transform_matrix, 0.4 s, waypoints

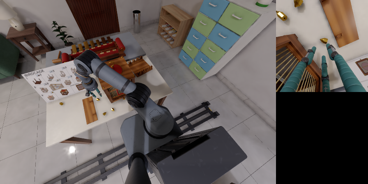R 549 312 68, 0 0 -100, -27 96 0, 46. Base. Camera 1 142 874, 45 -20 -87, -41 -91 0
matrix: -0.962 -0.274 0.000 0.549 -0.274 0.962 0.004 0.312 -0.001 0.004 -1.000 0.068; gripper: 0.046
base: 0.000 0.000 0.000

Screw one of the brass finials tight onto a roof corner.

matrix: -0.964 -0.266 -0.001 0.524 -0.266 0.964 0.004 0.325 0.000 0.004 -1.000 0.037
